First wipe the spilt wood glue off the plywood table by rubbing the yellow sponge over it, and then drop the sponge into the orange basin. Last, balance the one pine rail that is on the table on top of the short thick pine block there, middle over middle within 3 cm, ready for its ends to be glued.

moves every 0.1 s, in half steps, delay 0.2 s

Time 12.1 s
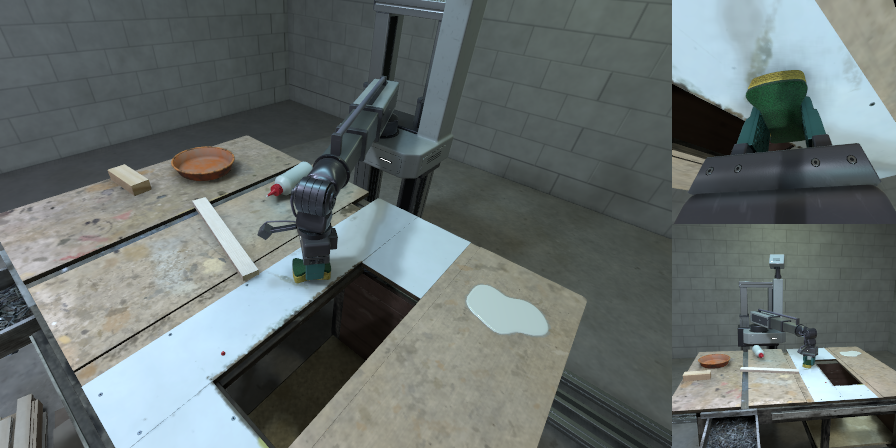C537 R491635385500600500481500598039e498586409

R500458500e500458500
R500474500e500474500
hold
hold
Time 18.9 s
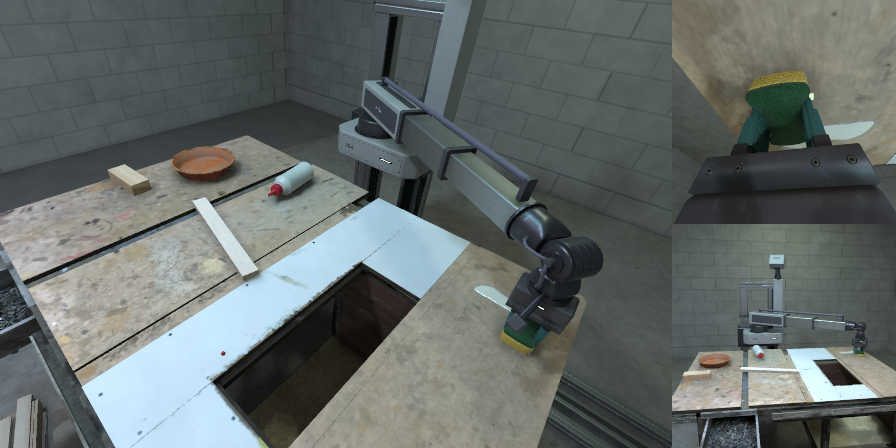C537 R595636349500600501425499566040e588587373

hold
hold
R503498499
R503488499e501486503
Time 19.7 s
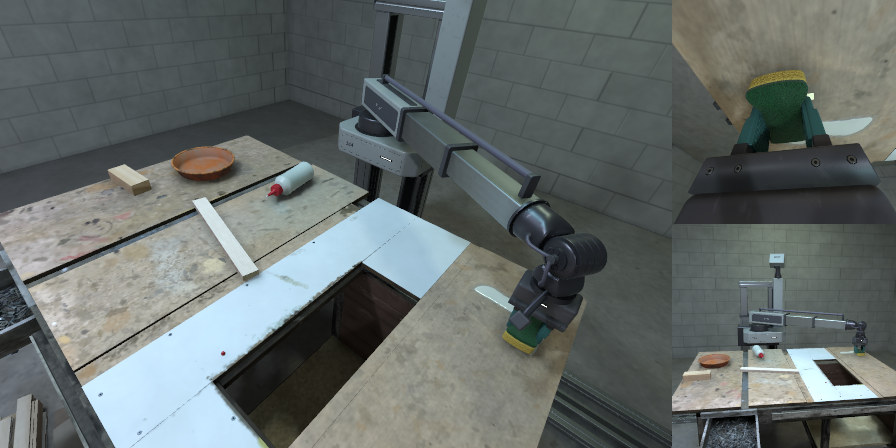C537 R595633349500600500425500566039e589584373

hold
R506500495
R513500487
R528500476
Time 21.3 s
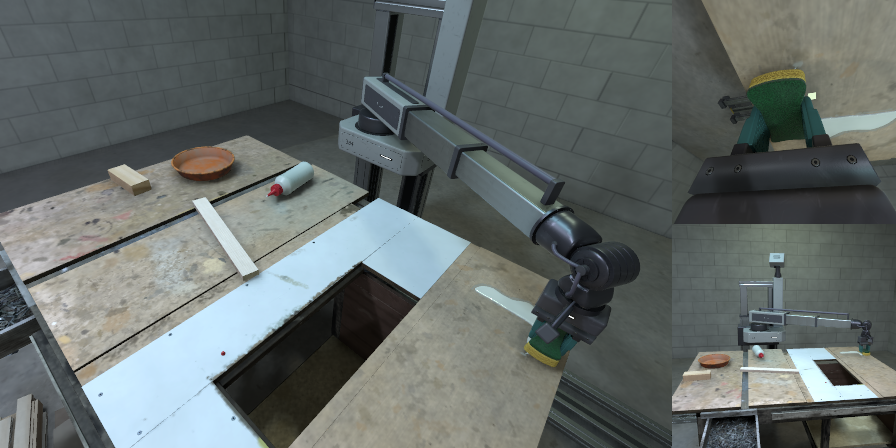C537 R603634343500600500425500566039e595585366

hold
hold
R507502497
R515502496
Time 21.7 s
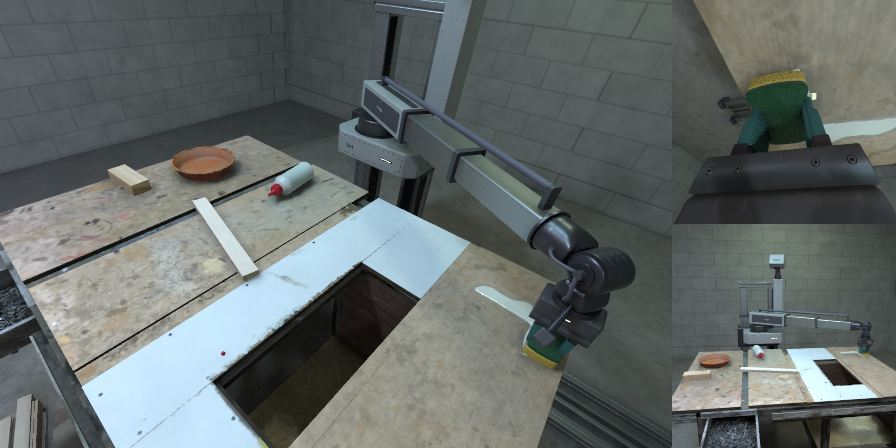C537 R603636343500600500425500566040e595587366

R524502497
R528500497
R529500500
R529500503
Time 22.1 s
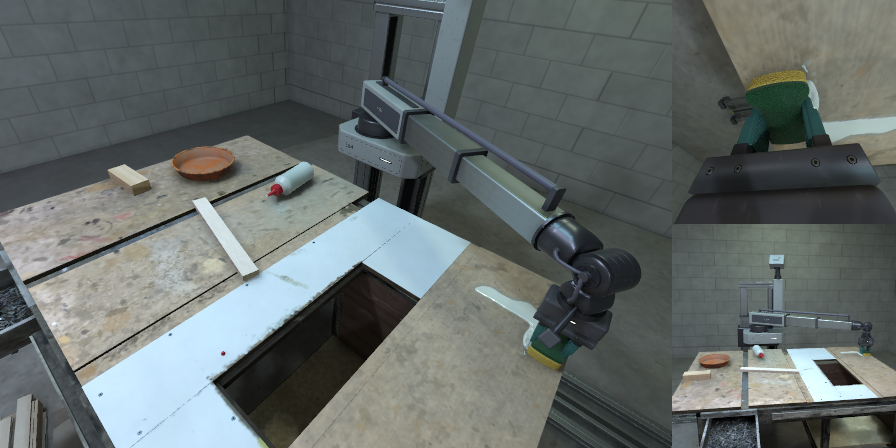C537 R606636342500600500425500567040e598587366

R532500510
R535500516
R536500525
R535500531
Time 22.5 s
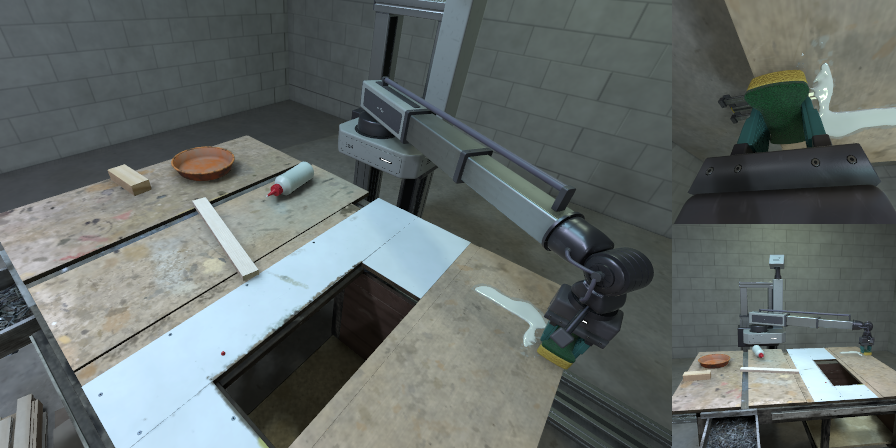C537 R612636344500600500425500567040e603587367

R529500536
R520500538
R508500534
R499500530
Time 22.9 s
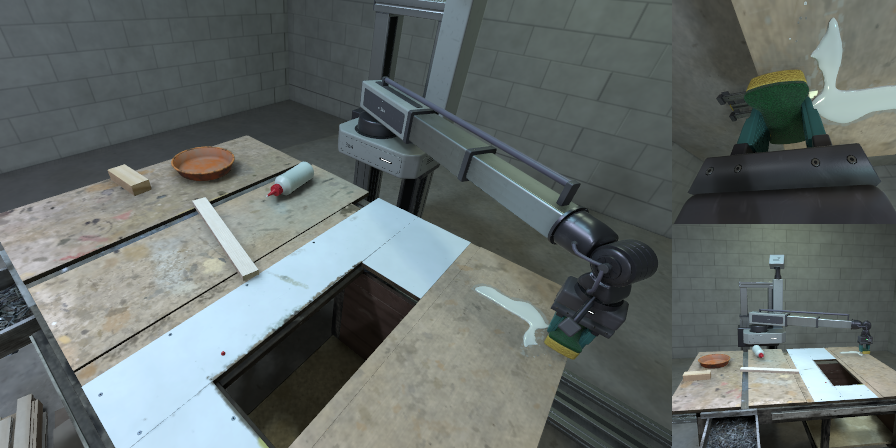C537 R617636350500600500425500567040e608587373

R488500525
R484500523
R481500521
R480500518
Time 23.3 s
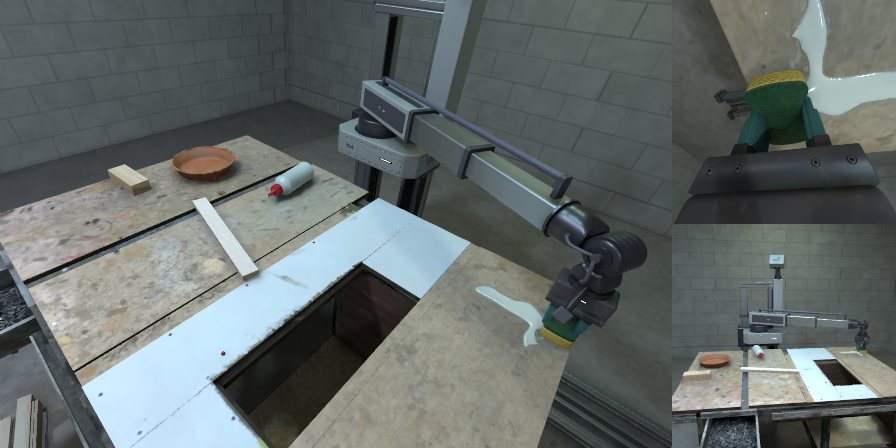C537 R615636355500600500425500566040e606587378

R479500520
R479500520
R479500520
R479500517
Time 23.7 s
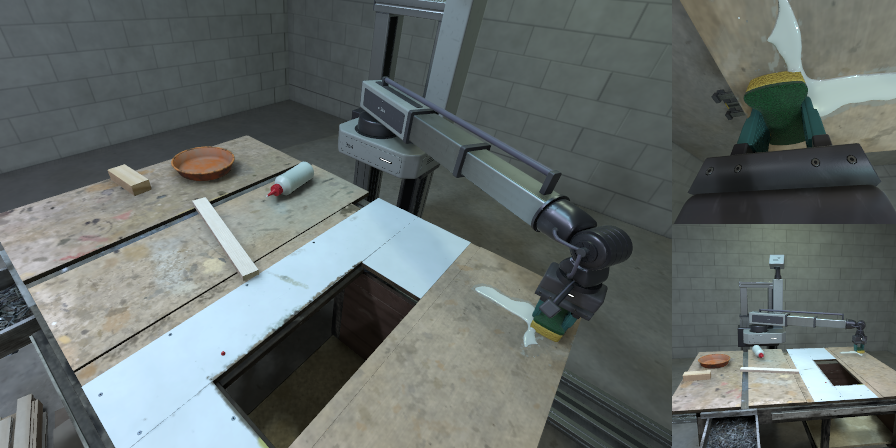C537 R612636358501600500425500566040e603587381

R478500519
R478500519
R478500519
R479500517
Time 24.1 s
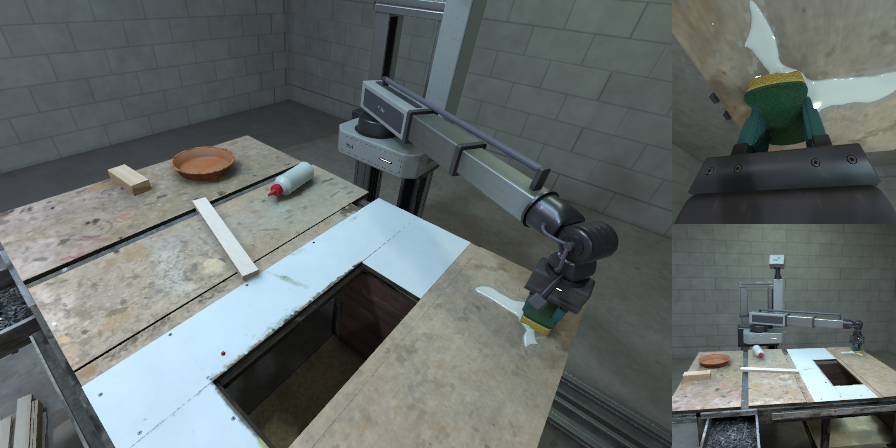C537 R608636361501600500425500566040e599587385

R478500519
R479500520
R479500520
R480500518
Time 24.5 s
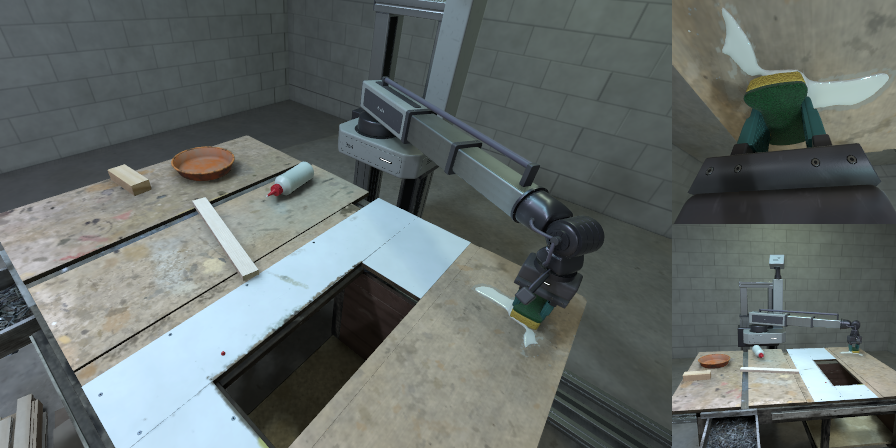C537 R604636365501600500425500566040e596587388

R478500519
R478500519
R478500519
R479500517
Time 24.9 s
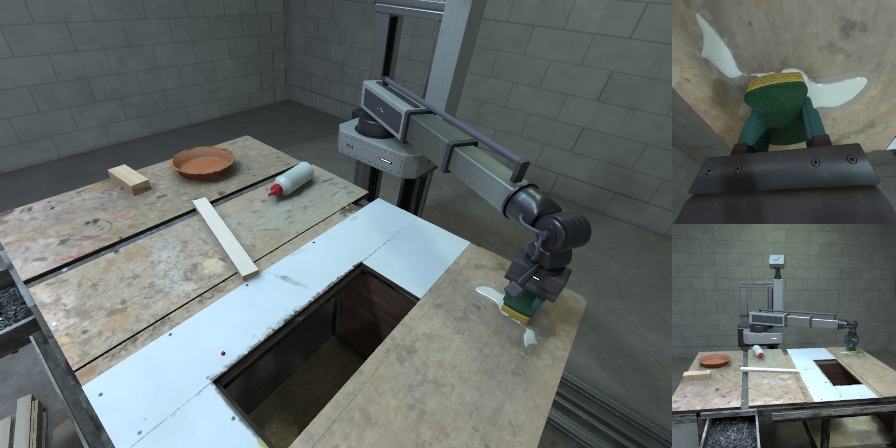C537 R601636368501600500425500566040e592587392

R478500519
R478500519
R479500520
R479500520
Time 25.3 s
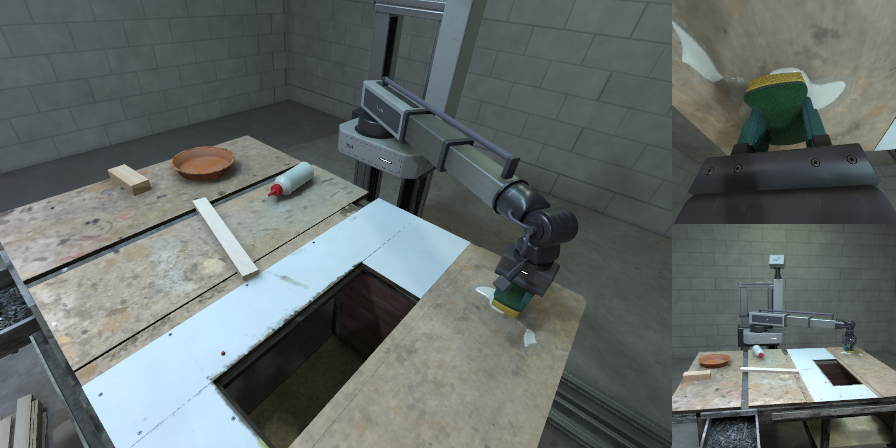C537 R597636371501600500425500567040e589587395

R479500520
R478500519
R479500517
R479500517
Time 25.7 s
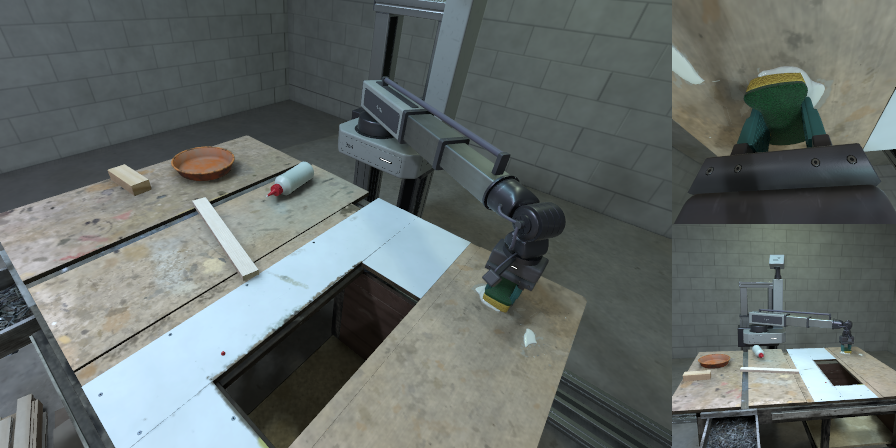C537 R593636375501600500425500566040e585587398

R478500519
R478500519
R480500518
R483500515
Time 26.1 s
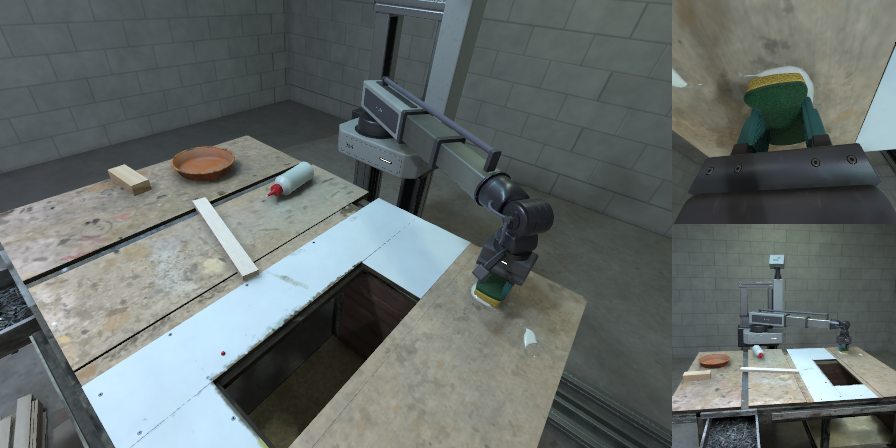C537 R589636378501600500425500567040e582587402

R488500511
hold
hold
hold
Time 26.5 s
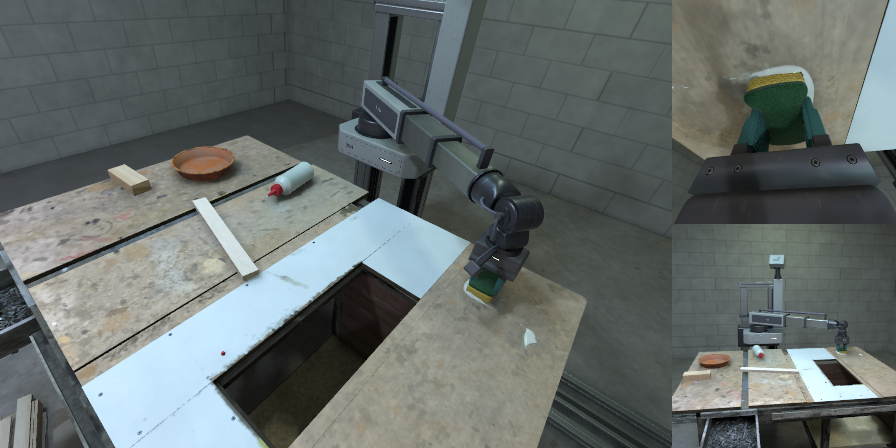C537 R587636380501600500425500566040e580587404

hold
hold
hold
hold
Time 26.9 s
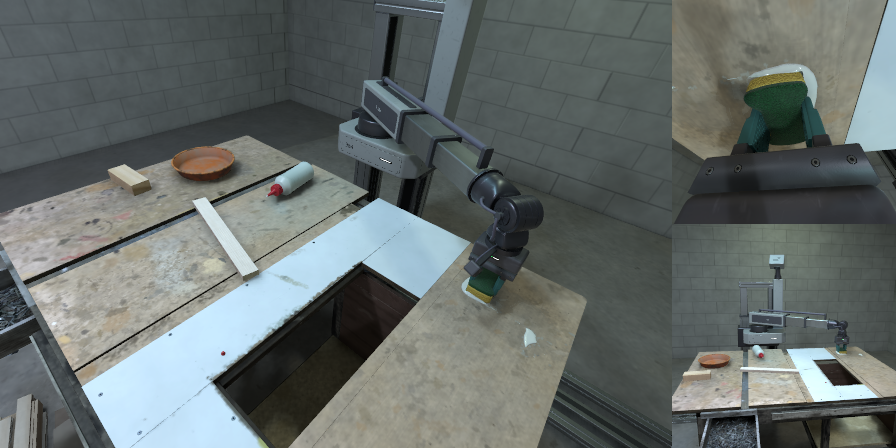C537 R587636380501600500425500566040e580587404

hold
hold
hold
R499498502
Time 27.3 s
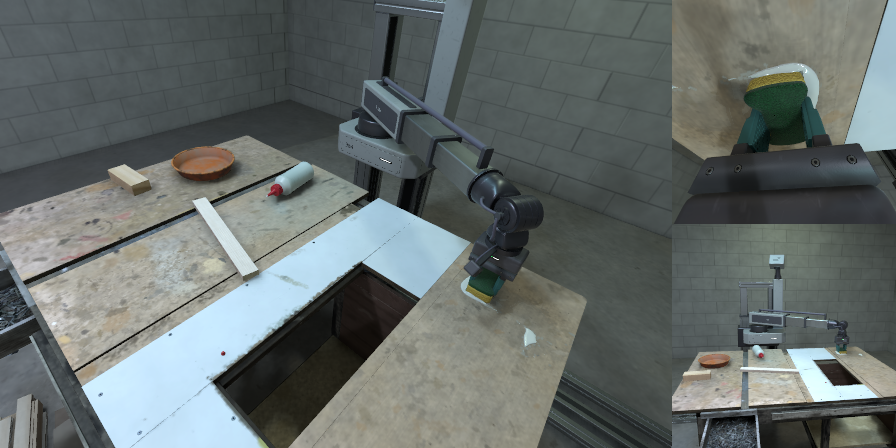C537 R587636380501600500425500566040e580587404

R499490502e502490501
R500480500e502480501
R500476500e502478501
hold
